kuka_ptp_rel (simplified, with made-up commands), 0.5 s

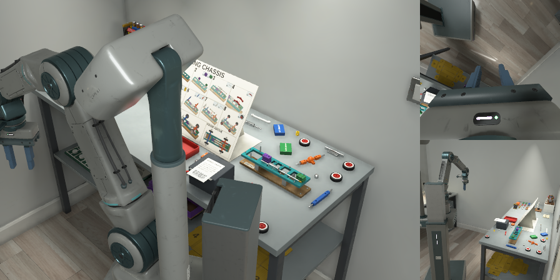R joints 20 17 -6 104 5 61 50, 483 -183 313, -1 5 -100, 98 21 0, 39. Torso joints 580. Base. Camera -303 710 1134, 23 -79 -57, -96 -28 0

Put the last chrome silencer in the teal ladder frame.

PTP_REL {A1 0.02, A2 0.17, A3 0.00, A4 -0.20, A5 0.01, A6 0.06, A7 -0.02}
SET_base({forward 138.4, left -19.7, turn_left -16.72})
